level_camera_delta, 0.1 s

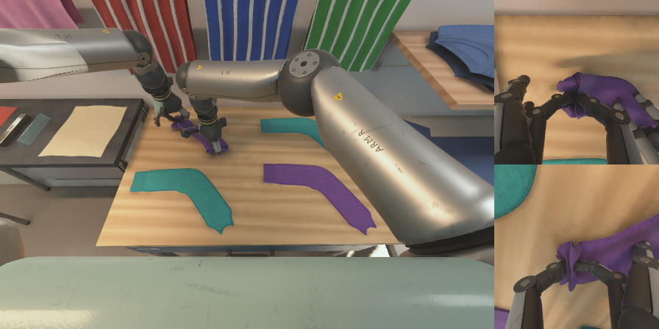R -123 575 440, 0 100 1, -45 -1 89, 2, tips 0 -17 140, 23 92 138, 0 3 136, -23 92 138. L -269 526 540, -1 97 24, 100 3 -6, 1, tips 0 10 142, 23 -77 145, 0 -9 143, -23 -77 145. Base. Head 0 57. Camera 1390, 0 84 54, 100 0 0

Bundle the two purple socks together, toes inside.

R499499503500500500498t500506499i500502498m500499502r500502498 L500500500500500500499t500477486i500500500m500535476r500499500 B500500500 E500499
